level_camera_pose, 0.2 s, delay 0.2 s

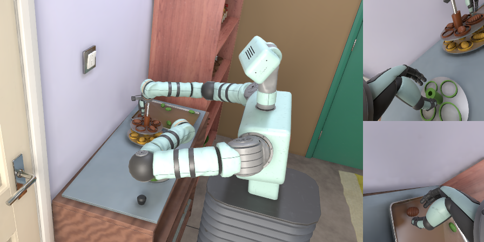R -96 901 1610, 0 100 -1, -25 1 97, 36, tips 12 16 104, 18 65 105, 3 64 105. L 2 863 1180, 3 99 14, 97 0 -23, 45, tips 13 -10 104, 18 -68 105, 3 -68 105. Base. Camera 948, 6 50 86, 99 -12 0
R476725653500600499475501597036t500500500i500500500m500500500 L501716545503599514597500477045t500500500i500500500m500500500 B500500500

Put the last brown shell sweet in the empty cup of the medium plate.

R476724652500600499454501589037t500499500i500499500m500501500 Lt500501500m500501500
